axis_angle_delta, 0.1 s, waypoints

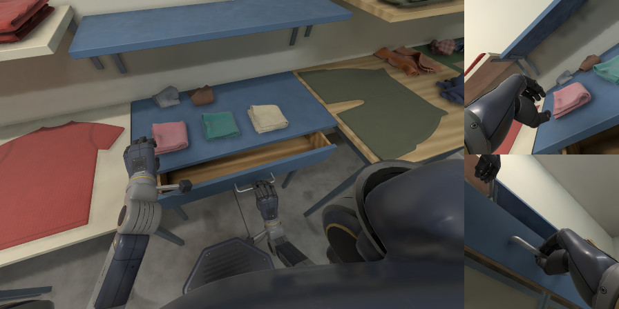R 341 -199 707, 99 0 -12, 12 2 99, 0, tips 15 43 122, 22 52 125, 5 49 123, -12 54 121, -28 58 109. L 470 117 901, 67 0 -74, -74 1 -67, 30, tips 15 -24 124, 21 -70 125, 4 -69 125, -12 -70 121, -27 -71 109. Base. Head -18 56. Camera 99 -23 1351, 53 -17 -83, -31 -95 0

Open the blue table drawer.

right position: -0.8 0.1 0.0; rotation: 0.62 -0.03 0.79 0.6; thumb: 0.5 3.2 -1.9; index: -0.3 -1.9 -0.9; middle: 0.0 -0.5 -0.3; ring: 0.0 -0.2 -0.1; little: 0.1 -0.4 -0.1
left position: 0.0 0.0 0.1; rotation: 0.79 -0.29 -0.54 0.6; gripper: 3.1; thumb: 0.0 0.1 0.0; index: 0.0 -0.1 0.0; middle: 0.0 -0.1 0.0; little: -0.1 0.1 0.1
base: 0.0 0.0 0.0
head: 0.1 -0.1
